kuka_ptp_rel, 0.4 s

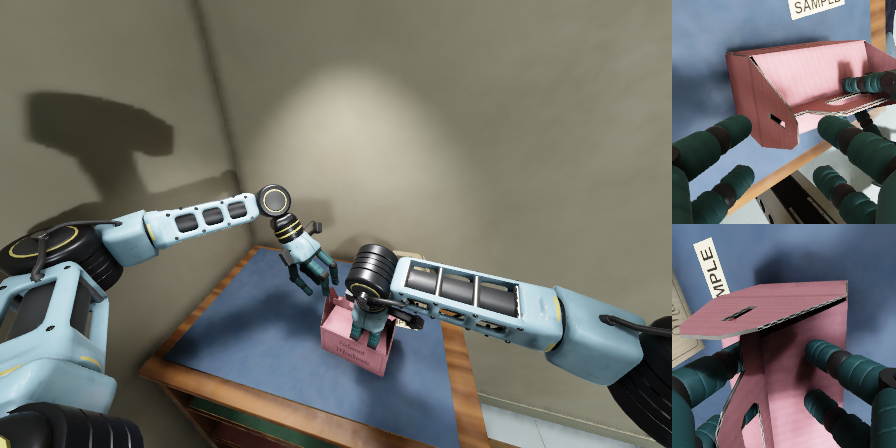R joints 94 0 -95 89 -103 85 93, 445 98 132, 29 1 -96, -95 6 -29, 27, tips 19 -23 131, 19 21 130, -19 21 130, -19 -22 131. L joints 102 70 -99 104 120 -76 115, 453 230 187, -2 -50 -87, -10 -86 50, 40, tips 19 28 131, 19 -28 131, -19 -28 131, -19 28 131. Torso joints 661. Base. Camera 133 41 583, 77 36 -53, 43 -90 0

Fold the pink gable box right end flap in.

R: PTP_REL {A1 0.18, A2 -0.02, A3 -0.78, A4 1.15, A5 -1.61, A6 -0.44, A7 1.34}
R: GRIP(29.1)
R: SET_thumb({thumb_x 1.4, thumb_y -0.7, thumb_z 0.1})
R: SET_middle({middle_x 0.0, middle_y 1.2, middle_z 0.1})
R: SET_ring({ring_x 0.0, ring_y -1.0, ring_z 0.3})
L: PTP_REL {A1 -3.11, A2 -2.05, A3 -0.85, A4 1.10, A5 -2.50, A6 4.73, A7 -0.19}
L: GRIP(40.0)
